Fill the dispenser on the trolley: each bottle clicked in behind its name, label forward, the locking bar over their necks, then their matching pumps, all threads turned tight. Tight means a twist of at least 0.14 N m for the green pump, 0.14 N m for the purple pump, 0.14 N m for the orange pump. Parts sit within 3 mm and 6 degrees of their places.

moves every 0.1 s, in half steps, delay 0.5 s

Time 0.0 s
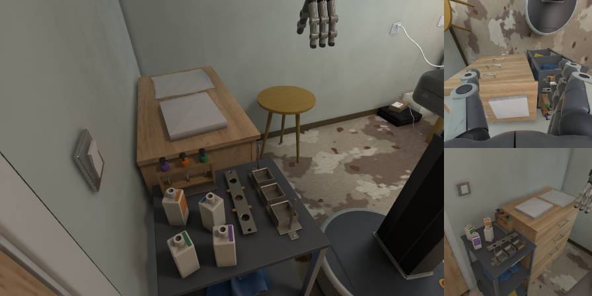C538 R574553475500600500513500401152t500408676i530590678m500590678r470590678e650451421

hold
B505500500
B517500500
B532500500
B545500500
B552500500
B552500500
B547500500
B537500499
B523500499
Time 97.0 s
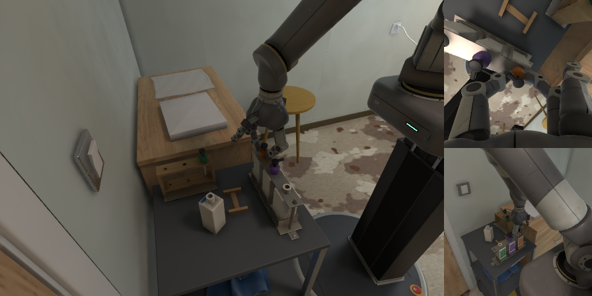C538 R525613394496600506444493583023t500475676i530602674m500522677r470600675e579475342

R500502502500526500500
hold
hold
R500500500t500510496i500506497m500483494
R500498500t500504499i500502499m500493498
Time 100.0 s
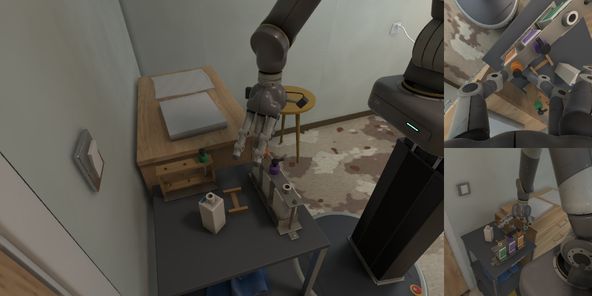C538 R525606394497600494454493411038t500468676i530623659m500529678r470622659e584458376

Rt500513496i500496503m500481494r500497502
Rt500515496i500493505m500480493r500494505
Ri500494505r500493505
R500500500498502500500i500496503r500495504
R500500500498516500500i500498501r500496503e498502490
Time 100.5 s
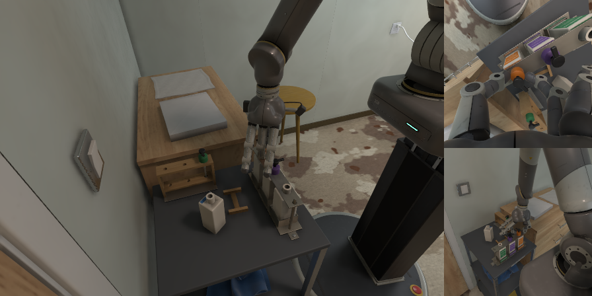C538 R525614394498600494468493405026t500473676i530622660m500523678r470621661e576462378

R500502500500536500500t500513495i500498501r500494504
R500502498502564500500i500498501m500480492r500497502
R500502500500588500500i500495503
R500502500500600500500i500494503r500499501
R500502500500606500500e507512442
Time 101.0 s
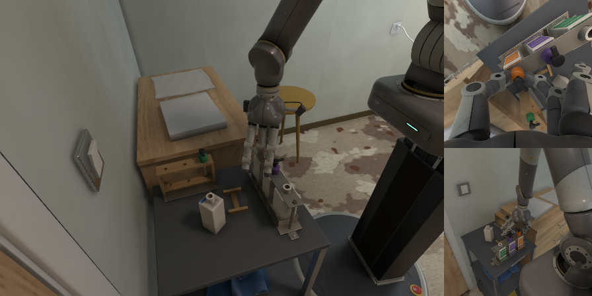C538 R525613394498600493466492406023t500475676i530610669m500522678r470611668e576462378

R500502500500606500500i500496502r500499500
R500502498500606500500i500495503r500500499
R500502500502606500500e504530424
R500502500502606500500
R500502500502606500500e502546416
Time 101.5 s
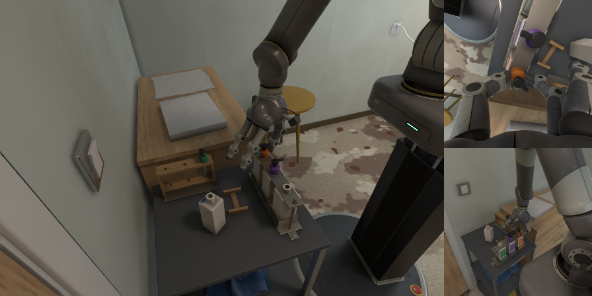C538 R525614394494600496411493454023t500475675i530604672m500522678r470608670e577463370

R500502500500606500500
R500502500500606500500
R500502500500604500500e498564426
R500502500500600500500
R500502500502592500500
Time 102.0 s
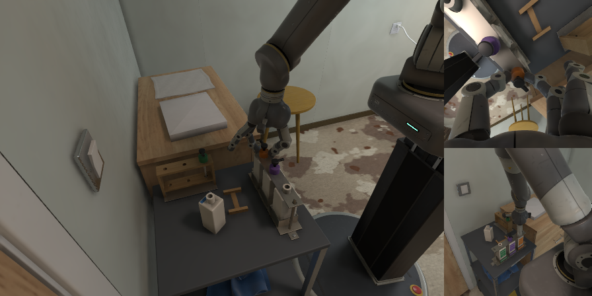C538 R525614394494600504415493552023t500475675i530598675m500522678r470602674e579470351

R500502502500576500500
R500502502500562500500
R500502502500554500500
R500500502500552500500
R500502502500546500500e492534482
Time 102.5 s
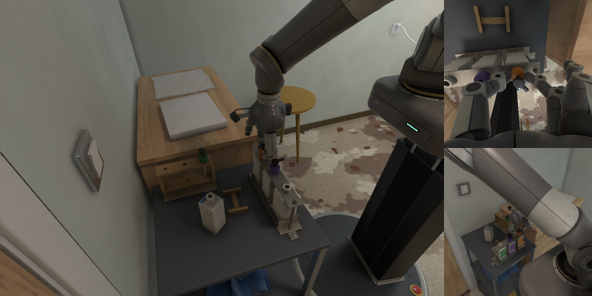C538 R525614394499600507496493600023t500475675i530598676m500522678r470602674e579485331

R500502500500536498500
R500500500500520500500
hold
R500502502500502500500
hold
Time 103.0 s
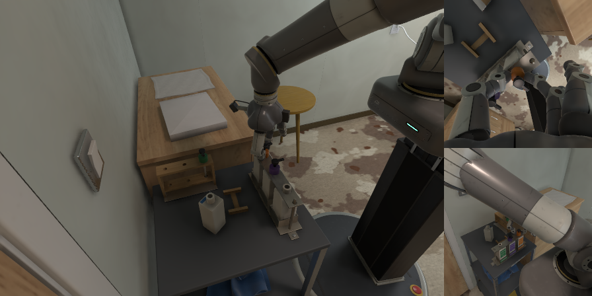C538 R525614394503600506551493586023t500475675i530598676m500522678r470602674e577495323

hold
R498500502t500507498m500490497r500503498
R498498502t500499500m500499500r500501500
Rt500498500m500501500
Rt500497500m500502500
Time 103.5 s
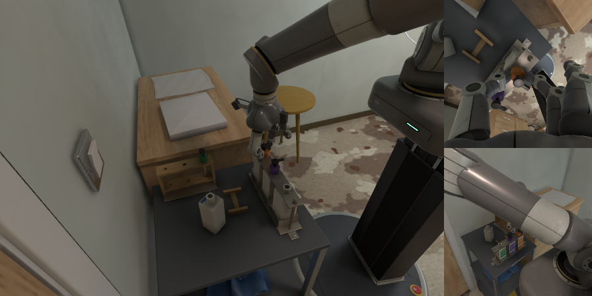C538 R525614394504600506561493579023t500475675i530598676m500522677r470602674e576499321

Rt500497500m500503500
Rt500495500i500508496m500505500r500507496
Ri500515491r500513491
Rt500498500i500514491r500511492
R502492500t500499500i500511492m500502500r500510493
R500478500500498500500i500511491r500512491
R494458500500488500500t500498500i500512491m500503500r500510492
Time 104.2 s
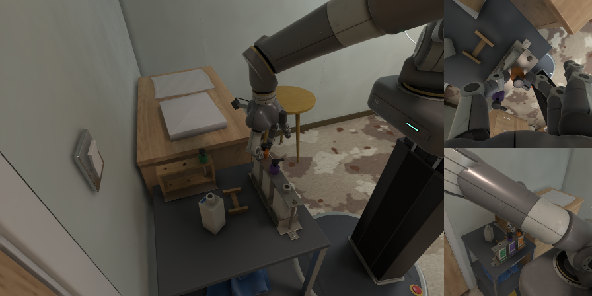C538 R524614394504600506561493579031t500471676i530598676m500525678r470602674e576499322

R486436500500472500500r500506494
R474436501500448500500r500504496
R460458501500422500500i500502498r500503497
R452480503500404498500r500505496
R448494503500398498500e485456556
